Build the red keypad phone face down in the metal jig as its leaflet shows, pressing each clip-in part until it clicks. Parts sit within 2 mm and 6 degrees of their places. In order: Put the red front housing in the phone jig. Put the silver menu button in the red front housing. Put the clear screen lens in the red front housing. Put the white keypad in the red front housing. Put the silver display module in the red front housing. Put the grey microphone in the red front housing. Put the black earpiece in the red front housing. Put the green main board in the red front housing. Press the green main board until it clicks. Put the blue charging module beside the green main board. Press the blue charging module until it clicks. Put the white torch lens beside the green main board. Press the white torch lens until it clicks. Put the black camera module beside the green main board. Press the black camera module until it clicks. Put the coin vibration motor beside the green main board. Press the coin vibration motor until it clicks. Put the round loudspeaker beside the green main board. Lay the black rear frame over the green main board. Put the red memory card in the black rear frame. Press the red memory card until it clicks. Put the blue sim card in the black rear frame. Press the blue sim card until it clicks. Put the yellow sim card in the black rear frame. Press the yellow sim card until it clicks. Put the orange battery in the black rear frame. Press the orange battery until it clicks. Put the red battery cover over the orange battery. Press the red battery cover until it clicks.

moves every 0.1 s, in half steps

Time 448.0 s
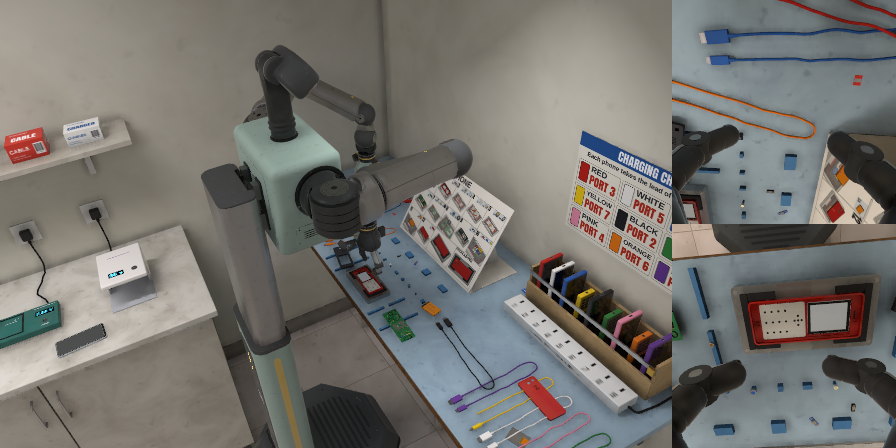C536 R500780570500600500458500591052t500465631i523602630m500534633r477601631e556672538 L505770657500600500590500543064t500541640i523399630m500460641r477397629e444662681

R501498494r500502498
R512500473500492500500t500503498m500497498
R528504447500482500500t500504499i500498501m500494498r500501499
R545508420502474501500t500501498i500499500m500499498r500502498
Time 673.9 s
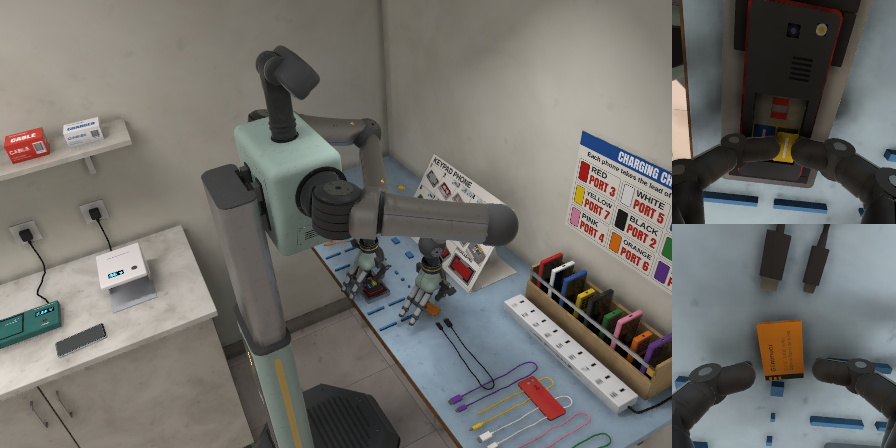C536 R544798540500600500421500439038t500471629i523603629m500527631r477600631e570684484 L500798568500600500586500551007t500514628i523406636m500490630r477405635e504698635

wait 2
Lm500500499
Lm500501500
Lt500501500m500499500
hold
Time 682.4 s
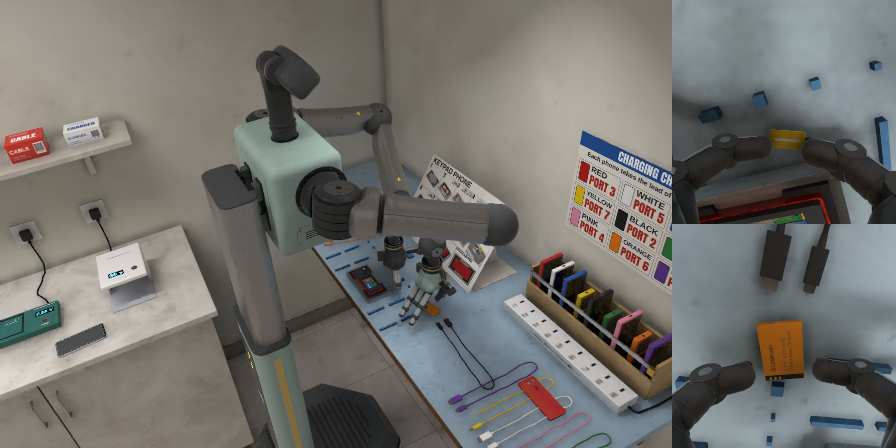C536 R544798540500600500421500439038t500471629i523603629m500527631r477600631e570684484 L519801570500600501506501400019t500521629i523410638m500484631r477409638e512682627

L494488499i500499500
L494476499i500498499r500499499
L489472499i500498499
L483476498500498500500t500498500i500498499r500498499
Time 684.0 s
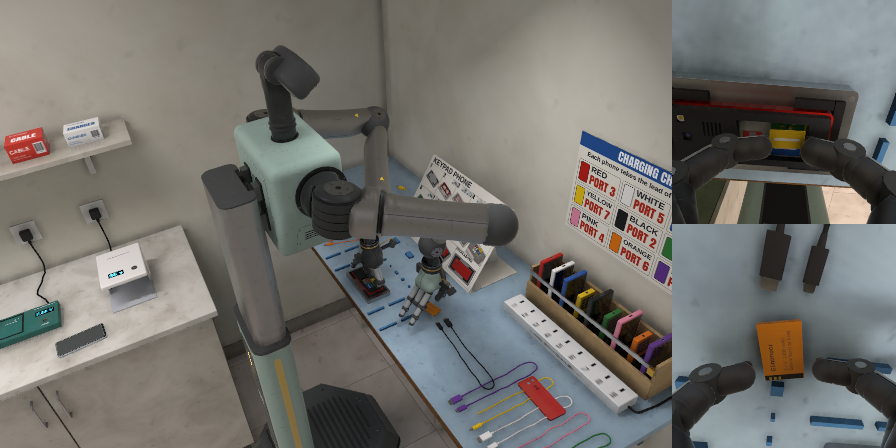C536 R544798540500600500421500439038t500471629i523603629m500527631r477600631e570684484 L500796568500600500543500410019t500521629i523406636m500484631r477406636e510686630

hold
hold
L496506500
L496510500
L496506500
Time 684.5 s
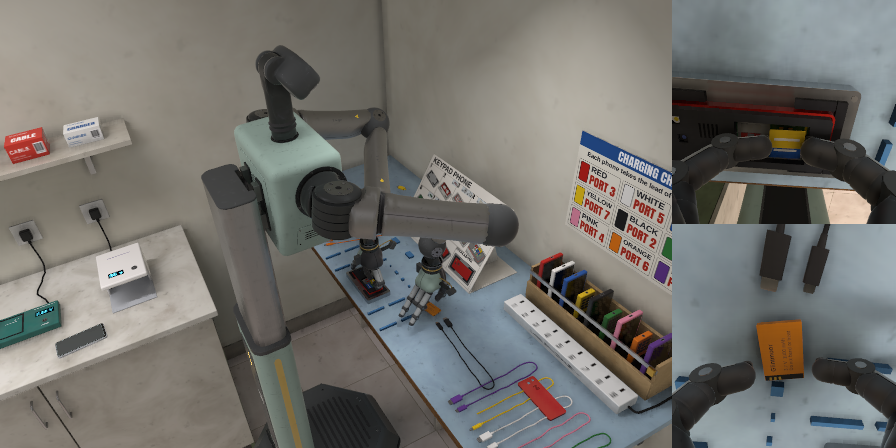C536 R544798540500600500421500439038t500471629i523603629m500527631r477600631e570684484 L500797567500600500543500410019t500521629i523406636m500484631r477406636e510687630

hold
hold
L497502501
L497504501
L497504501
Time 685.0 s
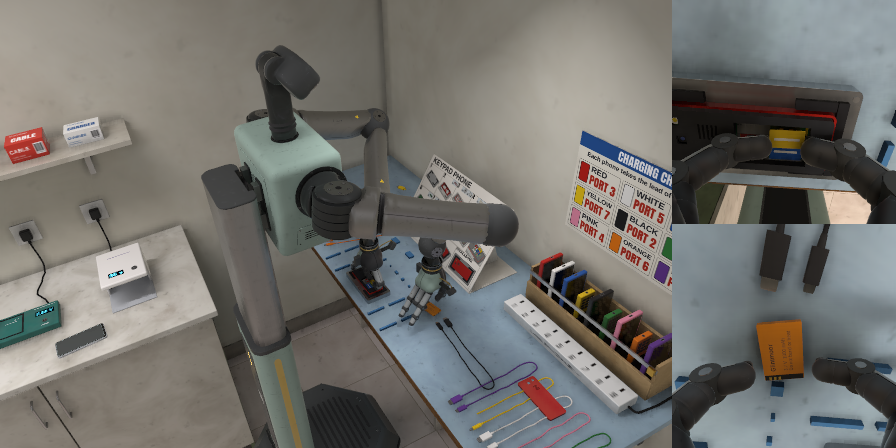C536 R544798540500600500421500439038t500471629i523603629m500527631r477600631e570684484 L500798567500600500543500410019t500521629i523406636m500484631r477406636e510688630

hold
hold
Lt500499499m500502500
Lm500501500
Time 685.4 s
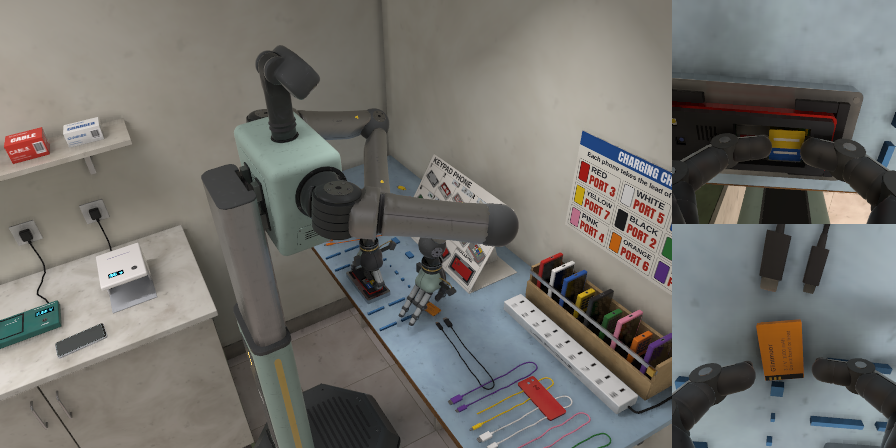C536 R544798540500600500421500439038t500471629i523603629m500527631r477600631e570684484 L500798567500600500543500410019t500520629i523406636m500484631r477406636e510688630

Lt500501500m500499500
hold
Lt500502501m500498500
Lm500498500
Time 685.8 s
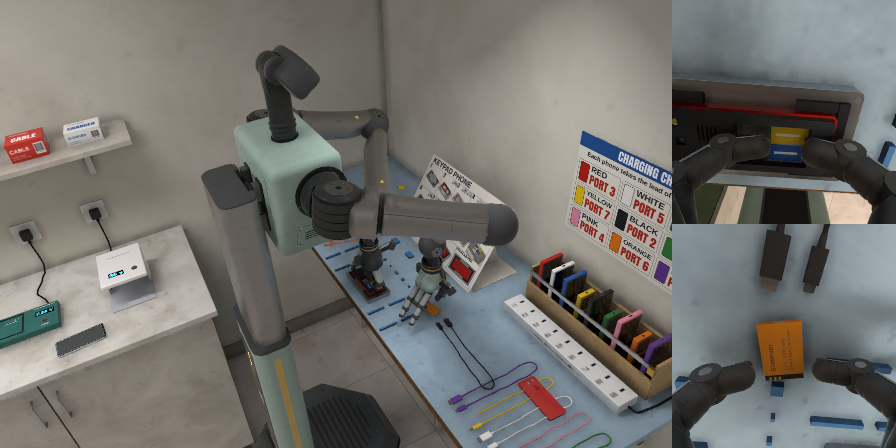C536 R544798540500600500421500439038t500471629i523603629m500527631r477600631e570684484 L500798568500600500543500410021t500521628i523406636m500483631r477406636e510688630

Lt500505501m500496500
Lt500506501
Lt500506501
Lt500505501
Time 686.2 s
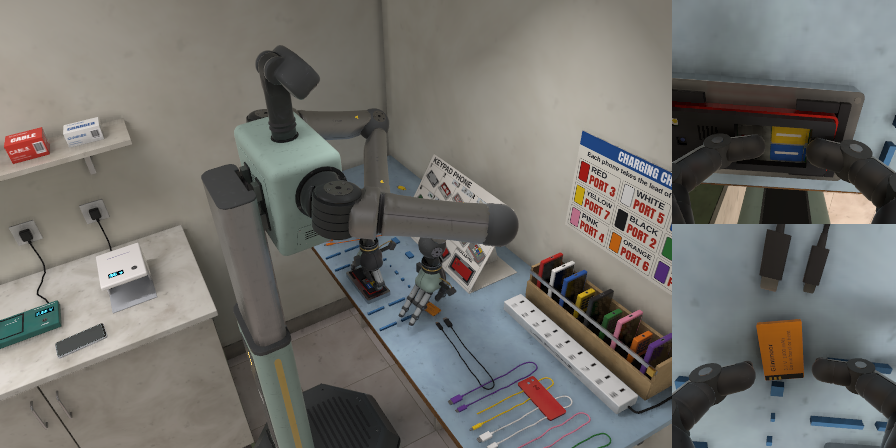C536 R544798540500600500421500439038t500471629i523603629m500527631r477600631e570684484 L500798568500600500543500410028t500525629i523406636m500479631r477406636e510688630

Lt500504501
Lt500504501
L498498499m500499500
L498486499t500507501i500496497m500495500r500496497
L500476500498496499500t500503501i500495496m500497500r500495496
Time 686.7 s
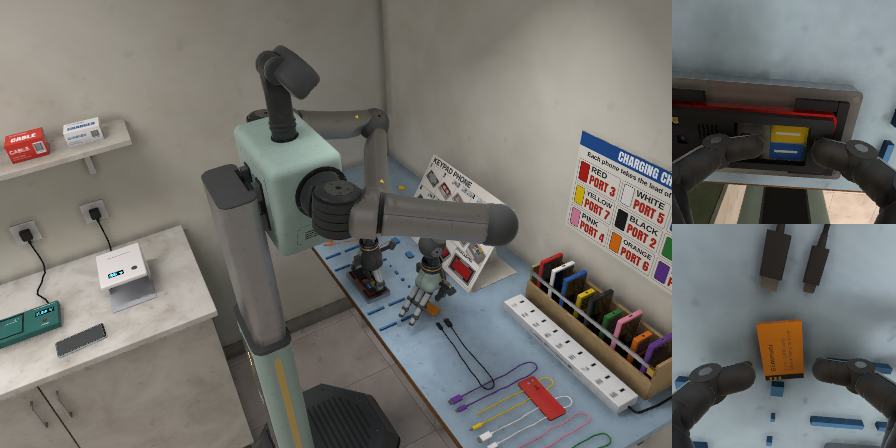C536 R544798540500600500421500439038t500471629i523603629m500527631r477600631e570684484 L500797567500600500543500410033t500529629i523405635m500478631r477405635e510687630

L504478502498474499500t500502500i500494495m500495500r500494495
L507484504500452500500t500503500i500495496m500493500r500495496
L509490505500438500500t500506504m500490502e495500509
L511496506501432498500t500509509i500498498m500489507r500498498
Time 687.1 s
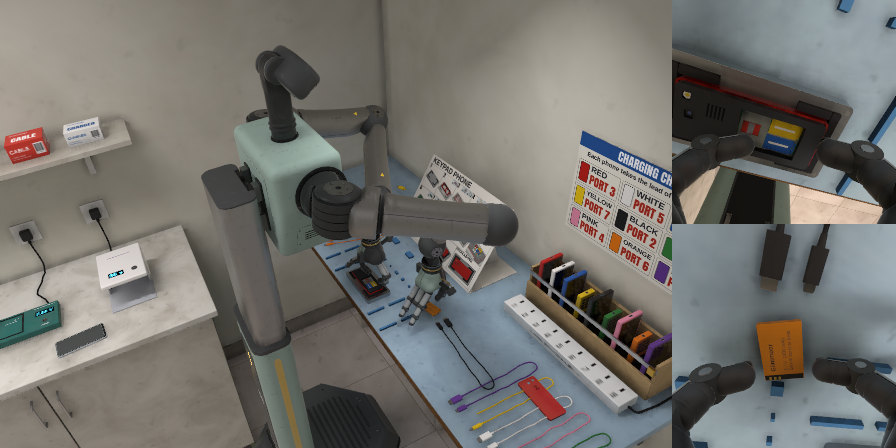C536 R544798540500600500421500439038t500471629i523603629m500527631r477600631e570684484 L502793568500600500569500428044t500532630i523398630m500471631r477398630e509686632

L512498507501428498500t500510510i500499499m500490509r500499499
L512498507498430499500t500505506
L512496507498428499500m500497504
L512496507500428500500
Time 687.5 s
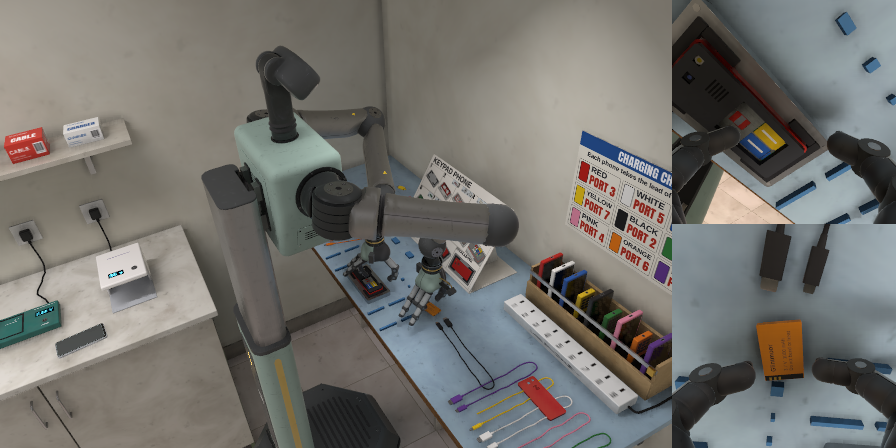C536 R544798540500600500421500439038t500471629i523603629m500527631r477600631e570684484 L505793569500600500594500467063t500541639i523398629m500461640r477398629e507689636

L512496504501428498500
L512496504501430498500
L512498507500432500500
L511498506498440499500t500501500e493504510
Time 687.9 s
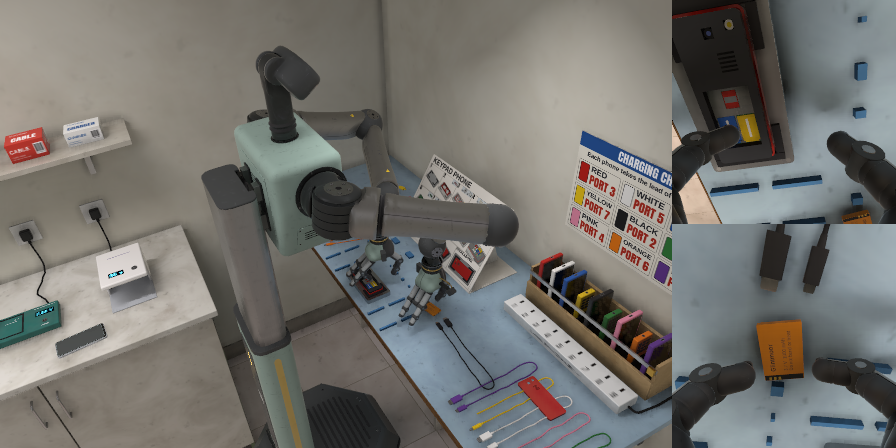C536 R544798540500600500421500439038t500471629i523603629m500527631r477600631e570684484 L508792571500600500596500527063t500541639i523397629m500460641r477398629e505692638

L504498505501464498500
L499498502500490500500
L498498499500498500500
hold
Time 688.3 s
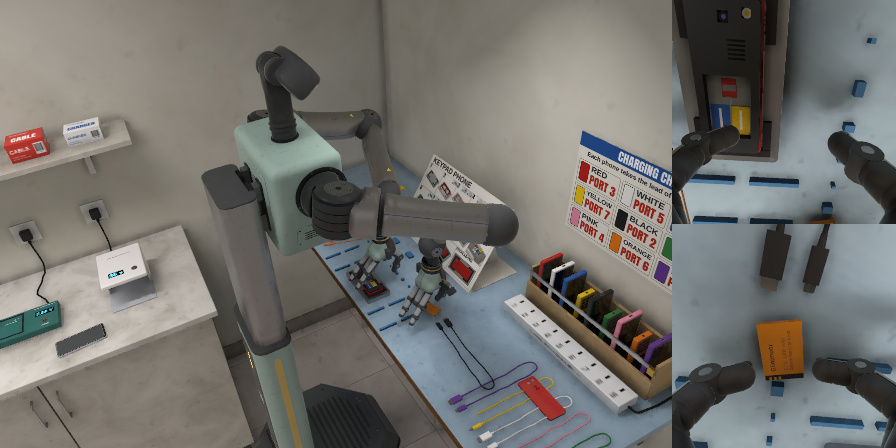C536 R544798540500600500421500439038t500471629i523603629m500527631r477600631e570684484 L509792571500600500590500543064t500542640i523397629m500460641r477398629e505691638

hold
L497500501
L497502501
L497510501
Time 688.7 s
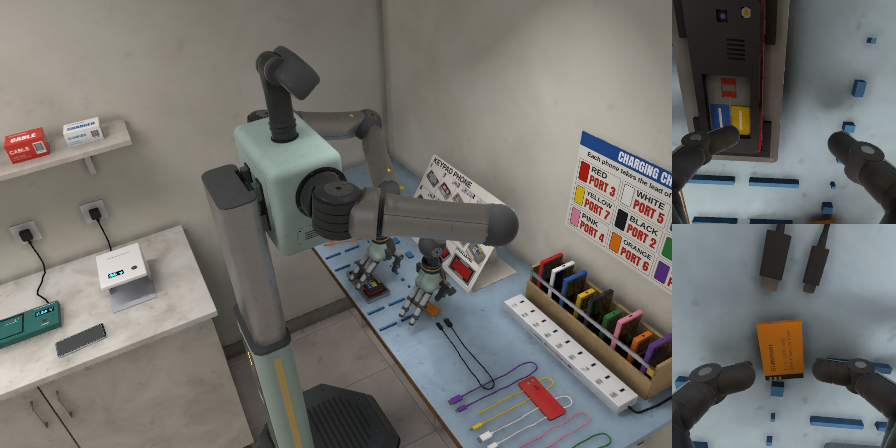C536 R544798540500600500421500439038t500471629i523603629m500527631r477600631e570684484 L509792571500600500590500543064t500542640i523397629m500460641r477398629e505692638

L499520502
L499520502
L498514499
L498508499
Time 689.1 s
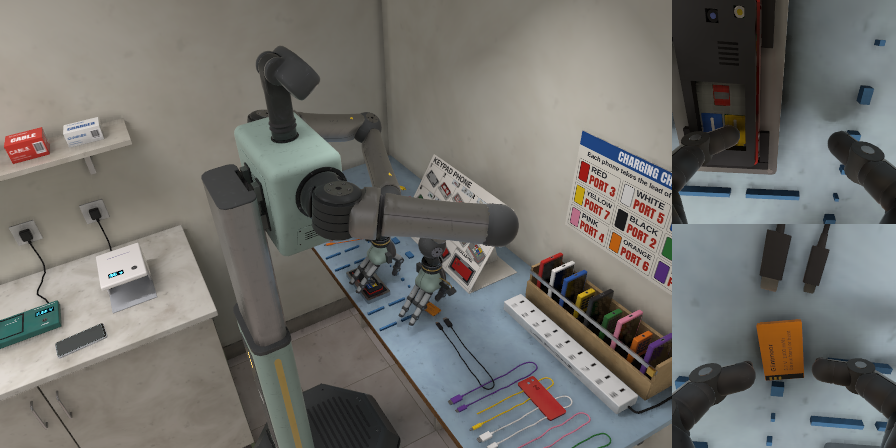C536 R544798540500600500421500439038t500471629i523603629m500527631r477600631e570684484 L509796571500600500590500543064t500542640i523397629m500460641r477398629e504694638

L500508500
L500508500
hold
hold
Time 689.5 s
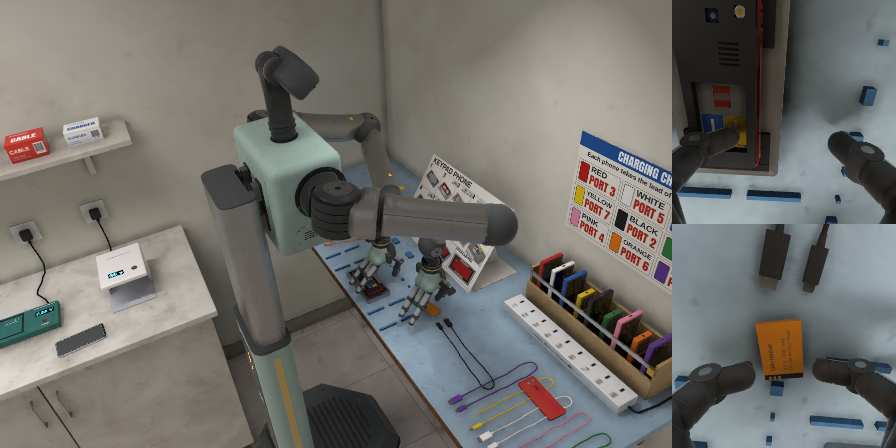C536 R544798540500600500421500439038t500471629i523603629m500527631r477600631e570684484 L509797571499600500591501542063t500542640i523397629m500461639r477398629e504694638

L500488500
L500472500m500499503
L498476499m500500501
L496490500
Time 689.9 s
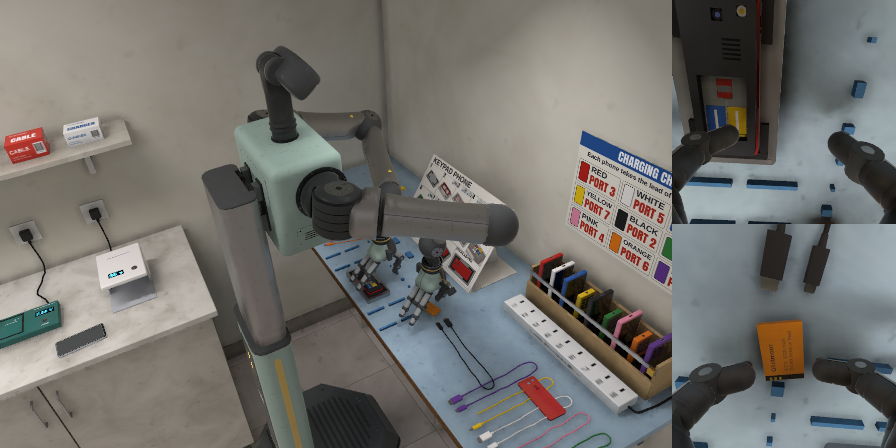C536 R544798540500600500421500439038t500471629i523603629m500527631r477600631e570684484 L510793571500600500590500543064t500542640i523397629m500460642r477398629e504692638

Lm500501499
hold
hold
R500510500 L494496524
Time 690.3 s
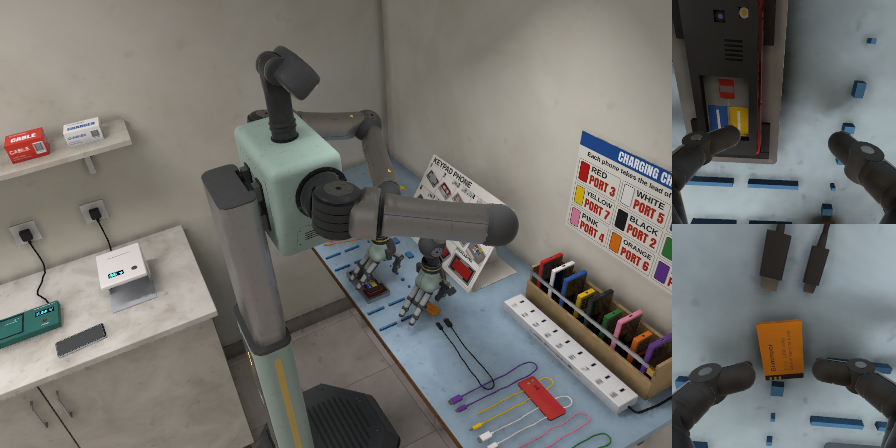C536 R544798540500600500421500439038t500471629i523603629m500527631r477600631e570684484 L509793572500600500590500543064t500542640i523397629m500461641r477398629e505692638

R501522498501498498500 L487492550
R497522501 L483488575
R496516503 L477484594
R497508501 L474484604
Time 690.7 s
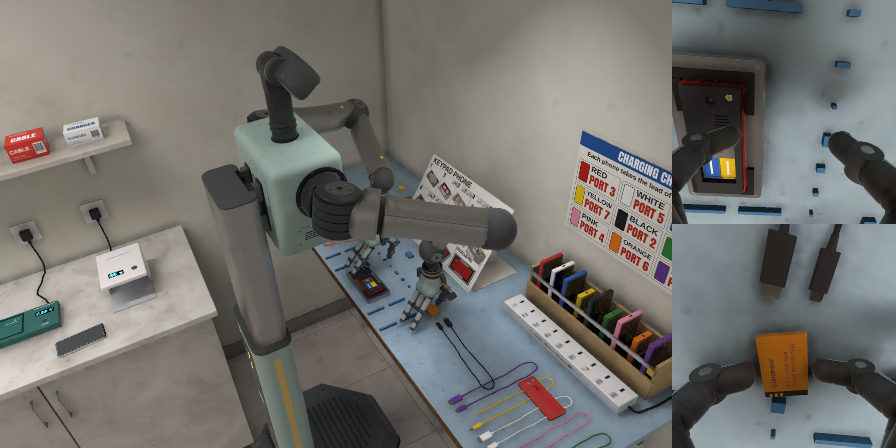C536 R545803540500600500421500438038t500471629i523603629m500527631r477600631e569687485 L506790590500600500590500543064t500542640i523397629m500461641r477397629e495688652

L475484607e416466584
L476484608e409460581
L476486605
L475488607
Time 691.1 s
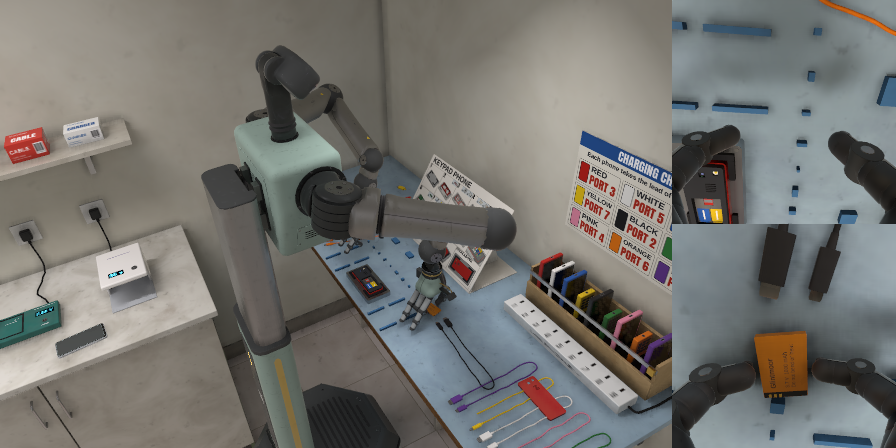C536 R545803540500600500421500438038t500471629i523603629m500527631r477600631e569687484 L502787611501600500590499543064t500542640i523397629m500461641r477398629e475680670

L476488605
L477490606
L478494597499500502500
L481500578e437484516
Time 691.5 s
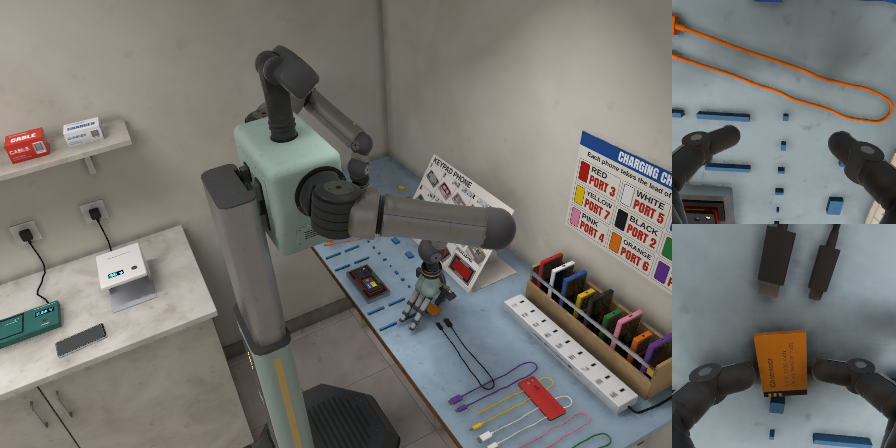C536 R545803540500600500421501438038t500471629i523603629m500527631r477600631e569687484 L497786637500600499590500543064t500542640i523397629m500461641r477398629e452675679

L486506556
L495506527
hold
hold
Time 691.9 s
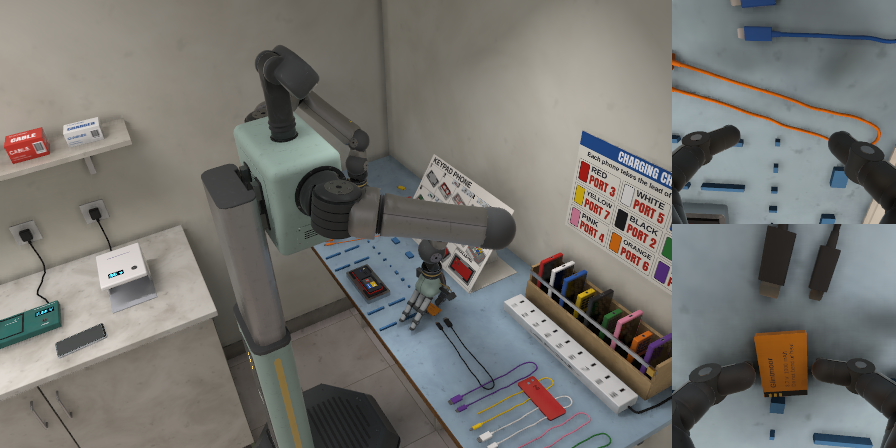C536 R545803540500600500421500438038t500471629i523603629m500527631r477600631e569687485 L495787642500600499591500542064t500542640i523397629m500461641r477398629e446674681

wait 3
L499498497
hold
hold
L499498497
hold
hold
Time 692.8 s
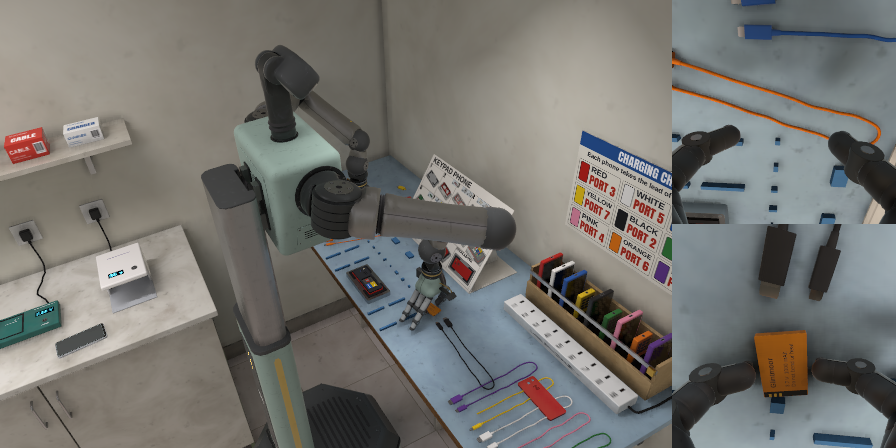C536 R545803540500600500421500438038t500471629i523603629m500527631r477600631e569687485 L496787642500600500591500543064t500542640i523397629m500461641r477398629e447674681

Rt500504500m500496500r500502498
Rt500505500m500495500
Rm500495500
Rt500504500m500495500r500503497
Rm500495500
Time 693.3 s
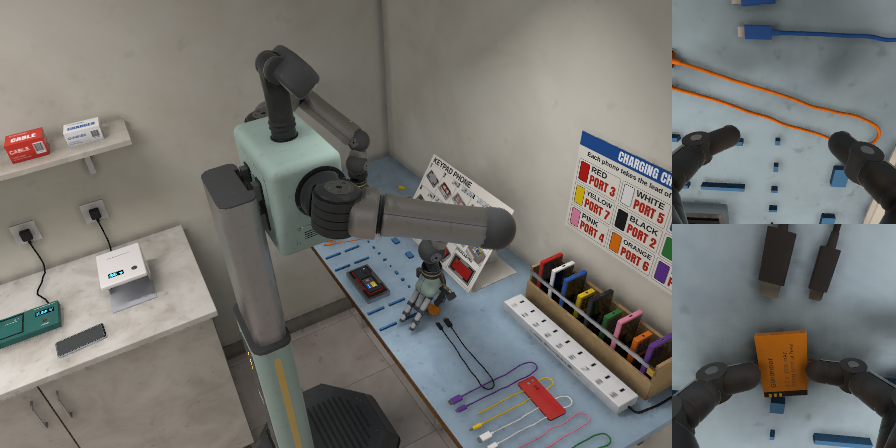C536 R545803540500600500421500438028t500476630i523603629m500521631r477599632e569687485 L496787642500600500591500543064t500542640i523397629m500461641r477397629e447674681

Rt500503499m500495500
Rt500499499i500499501m500497499r500503497
Rt500501498i500497503m500494497r500501499
Rt500502497i500494505r500497503
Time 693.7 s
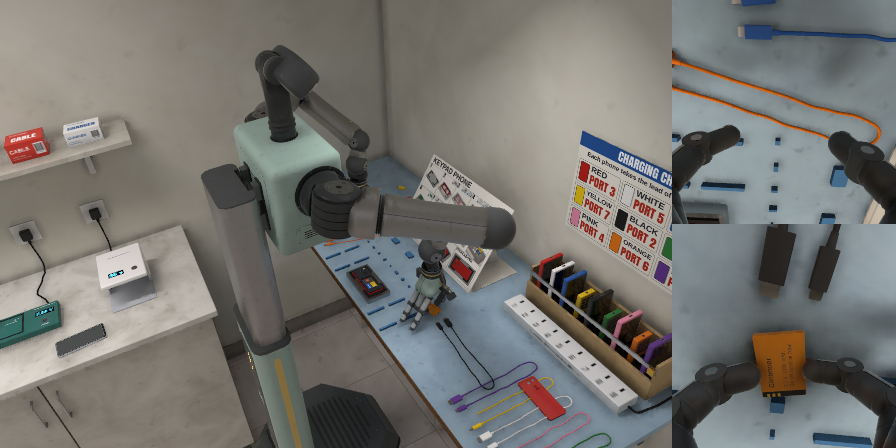C536 R545803540500600500421500438027t500475629i523601631m500520631r477598633e569687484 L496787642500600500591500543064t500542640i523397629m500461641r477397629e447674681

Rt500505498i500493506m500493497r500494504
Ri500493505r500494505
Ri500494505r500494504
Ri500493505r500493504
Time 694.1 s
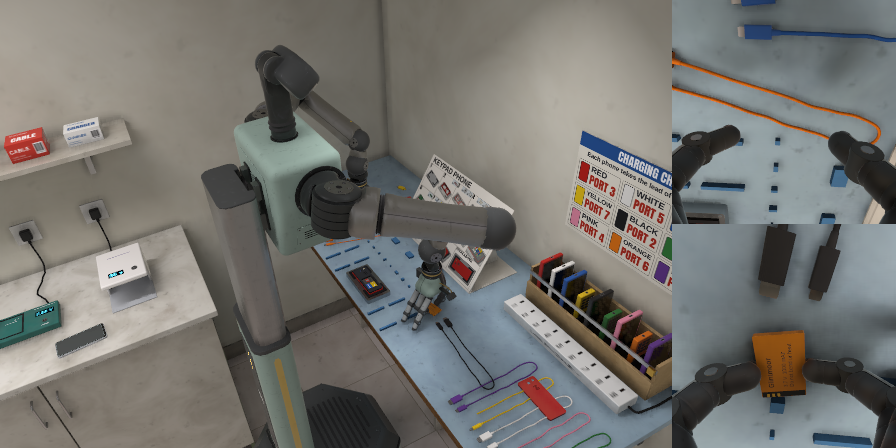C536 R545803540500600500421500438027t500475629i523593637m500520631r477592638e569687485 L496787642500600500591500543064t500542640i523397629m500461641r477397629e447674681

Ri500493504r500494504
R500496500r500493504
R500490500i500495503r500493504
R498480499i500494503
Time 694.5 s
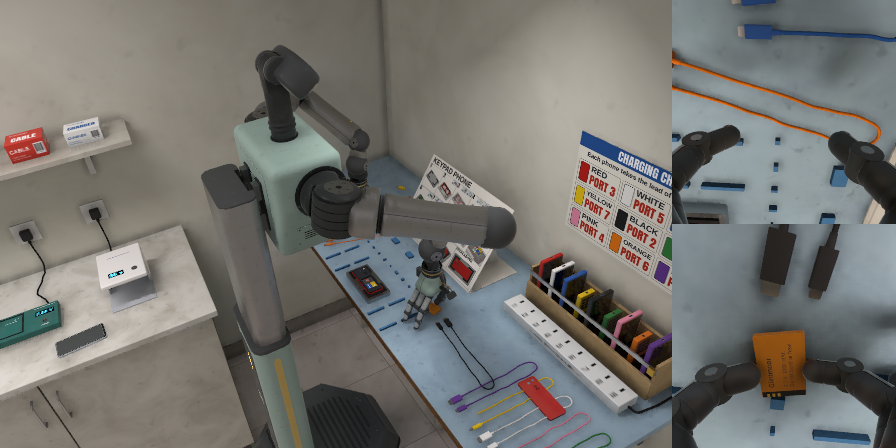C536 R545801540500600500422500438027t500475629i523586641m500520631r477586641e569686484 L496787642500600500591500543064t500542640i523397629m500461641r477397629e447674681

R498472499500500500500i500493504r500494503e505478498
R501476498i500495502r500495503
R499488497i500496502r500495502
hold
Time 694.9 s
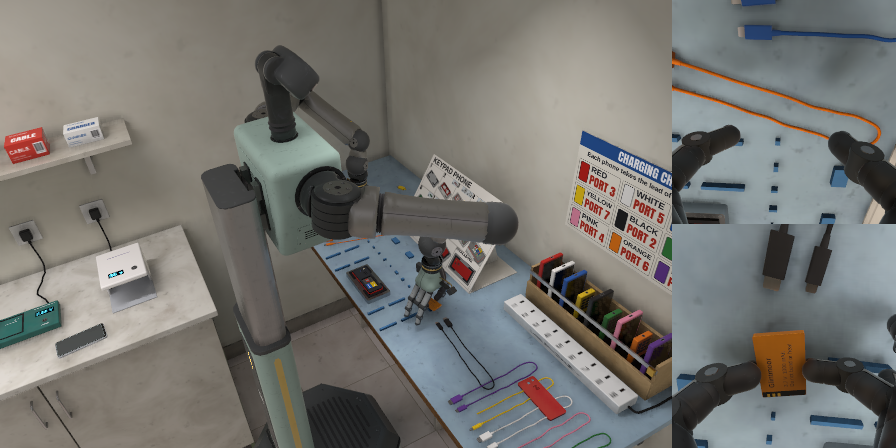C536 R545798540500600500422500438027t500475629i523579645m500520631r477579645e570683484 L496787642500600500591500543064t500542640i523397629m500461641r477398629e447674681

hold
hold
R484490509500502500500
R464480521500506500500
R442478537500508500500
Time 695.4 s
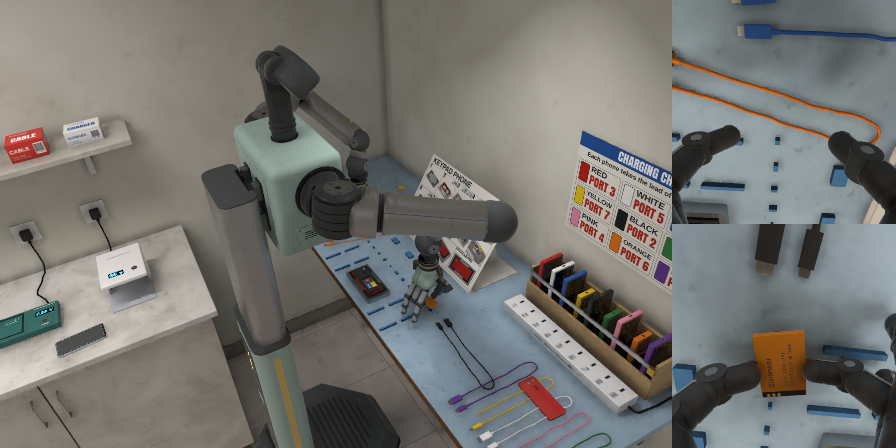C536 R541796542500600500420500440027t500475629i523579645m500520631r477578645e570683487 L496787642500600500591500543064t500542640i523397629m500461641r477397629e447674681

R424480548500510500500
R414484554498512499500
R411488557498512499500e482518601
R407490559500512500500e473520606
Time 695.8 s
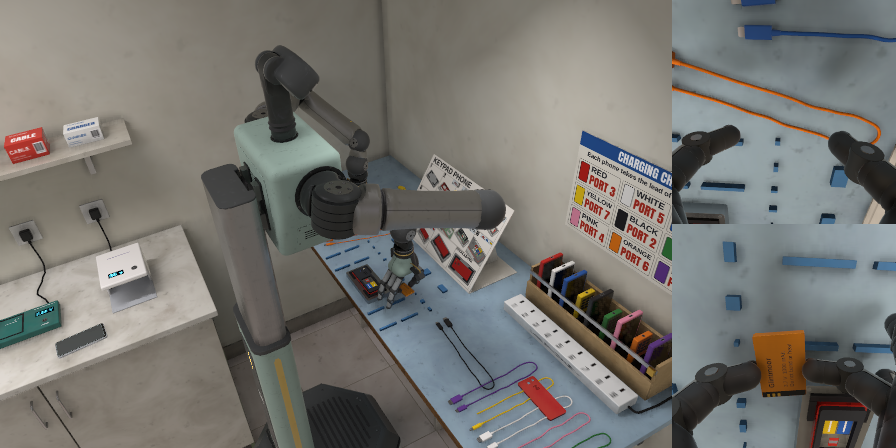C536 R523792554500600500415500447027t500475629i523579645m500520631r477578645e567687506 L496787642500600500591500543064t500542640i523397629m500461641r477398629e447674681

R408494557500512500500e464526601
R411502552500512500500e456530595
R419508550500512500500e455512592
R437516537500510500500e459502576
